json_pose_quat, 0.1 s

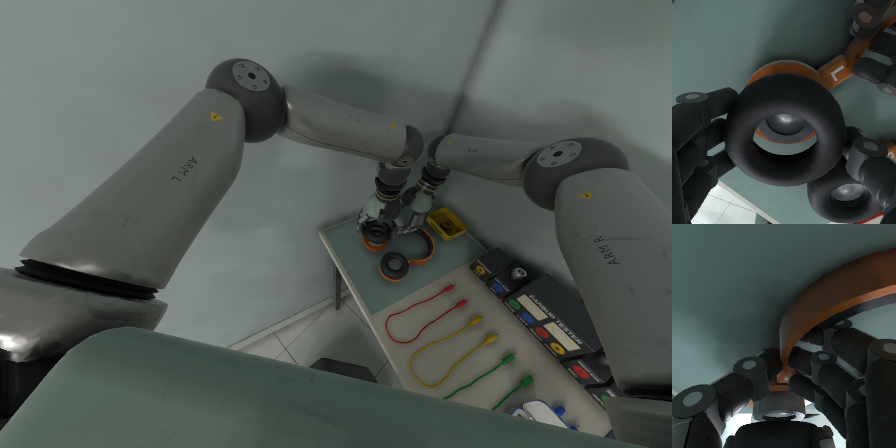R 614 -104 26, -34 30 -89, -66 -75 0, 0, tips 0 -9 144, 23 13 143, 0 8 146, -23 9 145. L 554 -34 69, -1 1 -100, -13 -99 0, 73, tips 0 46 145, 23 -38 146, 0 -44 147, -23 -38 146. Base. Camera 130 14 625, 60 12 -79, 19 -98 0
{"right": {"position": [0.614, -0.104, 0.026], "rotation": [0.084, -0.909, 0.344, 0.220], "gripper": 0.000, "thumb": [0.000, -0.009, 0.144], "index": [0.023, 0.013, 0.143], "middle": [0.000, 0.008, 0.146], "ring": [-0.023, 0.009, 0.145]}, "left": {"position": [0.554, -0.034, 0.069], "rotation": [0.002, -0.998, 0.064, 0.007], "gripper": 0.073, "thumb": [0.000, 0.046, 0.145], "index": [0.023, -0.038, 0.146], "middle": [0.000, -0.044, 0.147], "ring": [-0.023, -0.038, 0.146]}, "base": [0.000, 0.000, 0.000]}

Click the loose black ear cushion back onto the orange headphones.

{"right": {"position": [0.614, -0.104, 0.023], "rotation": [0.084, -0.910, 0.344, 0.217], "thumb": [0.000, 0.019, 0.128], "index": [0.023, -0.003, 0.135], "middle": [0.000, -0.016, 0.132], "ring": [-0.023, -0.007, 0.137]}, "left": {"position": [0.554, -0.034, 0.066], "rotation": [0.004, -0.998, 0.064, 0.004], "gripper": 0.058, "thumb": [0.000, 0.005, 0.134], "index": [0.023, -0.015, 0.141], "middle": [0.000, -0.017, 0.143], "ring": [-0.023, -0.015, 0.142]}}
